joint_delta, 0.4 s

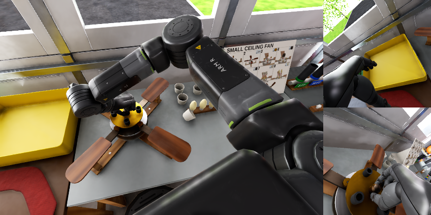R joints 95 8 -112 96 -106 106 -27, 441 -68 163, 3 -7 -100, 42 -90 8, 8, tips 14 31 123, 16 63 124, 7 44 67, -10 40 59, -21 40 54. L joints 118 77 -105 116 76 -69 42, 447 352 325, 0 0 -100, -100 0 0, 96, tips 15 12 123, 21 -106 124, 4 -106 125, -13 -107 122, -28 -104 102. Torso joints 359. Base. Head -28 52. Camera 61 -32 644, 54 -29 -79, -47 -88 1

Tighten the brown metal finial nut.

R523439460341704518657492t509546473i511451466m500500497r500501498l500502498 L496499512500503493499500 T496 B500500500 E501500
